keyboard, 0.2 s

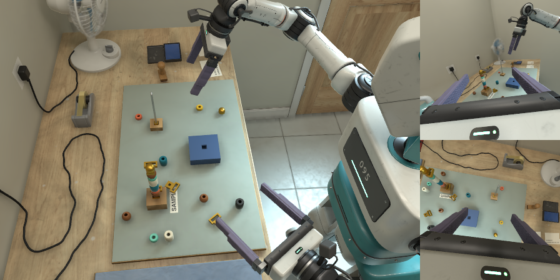R -40 742 803, -40 91 -5, -12 0 99, 128. L 86 724 360, -65 7 76, 76 6 65, 128. Base. Camera 1015, 1 80 60, 100 -1 0

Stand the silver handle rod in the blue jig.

B 40 0 -0.3
